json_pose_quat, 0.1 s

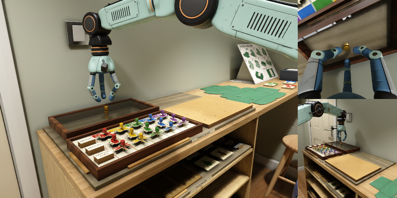R 624 217 105, -1 0 -100, 79 62 -1, 34, tips 0 -25 146, 22 12 146, -21 13 146. Base. Camera -35 561 291, 74 -62 -27, -65 -76 -3
{"arm": {"position": [0.624, 0.217, 0.105], "rotation": [0.004, -0.438, -0.899, 0.003], "gripper": 0.034, "thumb": [0.000, -0.025, 0.146], "index": [0.022, 0.012, 0.146], "middle": [-0.021, 0.013, 0.146]}, "base": [0.000, 0.000, 0.000]}

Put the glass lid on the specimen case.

{"arm": {"position": [0.622, 0.215, 0.086], "rotation": [0.004, -0.442, -0.897, 0.003]}}
